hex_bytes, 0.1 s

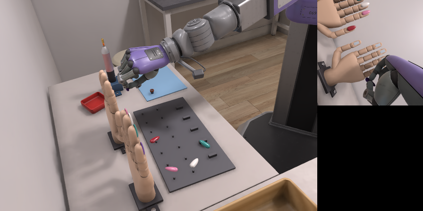R -130 390 589, -71 71 4, -57 -53 -62, 0, tips 18 38 104, 19 56 103, 7 33 78, -8 30 70, -17 30 62. Base. Camera 1312, -7 61 79, 99 11 0

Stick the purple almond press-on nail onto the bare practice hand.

7E98197EB7B37BB730FFD800800800800800800800800800800800800800800800800800800
